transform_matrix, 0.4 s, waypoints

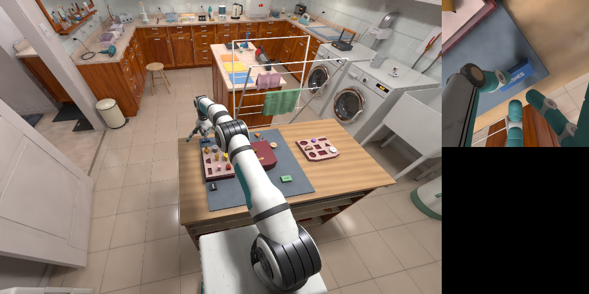R 787 126 68, 0 0 -100, 100 -1 0, 27, tips 0 -22 146, 113 -37 129, 13 17 146, -13 17 146, -113 -36 129. Base. Camera 20 173 839, 64 -13 -76, -19 -98 0
matrix: 0.013 1.000 -0.003 0.787 1.000 -0.013 0.000 0.126 -0.001 -0.003 -1.000 0.068; gripper: 0.027; thumb: 0.000 -0.022 0.146; index: 0.113 -0.037 0.129; middle: 0.013 0.017 0.146; ring: -0.013 0.017 0.146; little: -0.113 -0.036 0.129
base: 0.000 0.000 0.000

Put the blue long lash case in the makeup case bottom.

matrix: 0.013 1.000 -0.001 0.788 1.000 -0.013 0.000 0.127 0.000 -0.001 -1.000 0.035; gripper: 0.025; thumb: 0.000 -0.020 0.146; index: 0.112 -0.037 0.129; middle: 0.012 0.016 0.146; ring: -0.012 0.016 0.146
